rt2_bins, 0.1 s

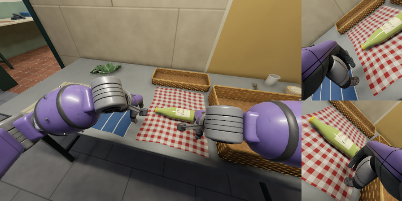R 462 -93 75, 0 -9 -100, 100 0 0, 26, tips 15 26 124, 21 67 125, 4 67 125, -13 68 122. L 454 147 105, 0 0 -100, -100 0 0, 26, tips 15 -26 124, 21 -67 125, 4 -67 125, -12 -68 122. Base. Head 14 43. Camera 180 20 471, 71 18 -68, 25 -97 0

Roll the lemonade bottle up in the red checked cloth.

0 123 126 124 132 128 128 185 128 128 128 128 128 128 128 128 128 128 128 128 125 120 119 128 128 128 186 128 128 128 128 128 128 128 128 128 128 128 128 128 128 128 128 128
